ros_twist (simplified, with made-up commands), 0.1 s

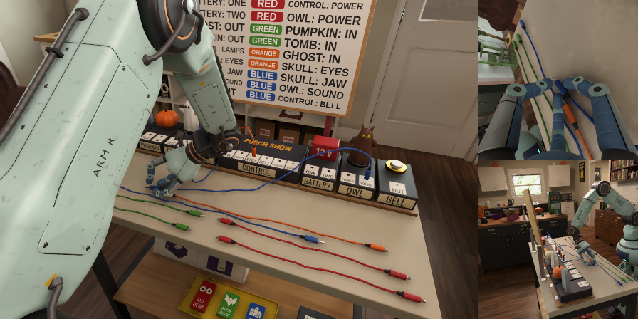R 414 190 19, -22 71 -67, 18 -64 -74, 22, tips 0 -19 147, 16 9 146, -17 9 146. Base. Camera -41 -224 491, 77 30 -56, 36 -93 0

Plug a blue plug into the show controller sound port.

twist: {linear: {x: 0.000, y: 0.000, z: 0.000}, angular: {x: 0.00, y: 0.00, z: 0.00}}
gripper: {position: 0.023}
thumb: {thumb_x: 0.000, thumb_y: 0.000, thumb_z: 0.000}
index: {index_x: 0.000, index_y: 0.000, index_z: 0.000}
middle: {middle_x: 0.000, middle_y: 0.000, middle_z: 0.000}
cmd_vel: {linear: {x: 0.000, y: 0.000}, angular: {z: 0.00}}
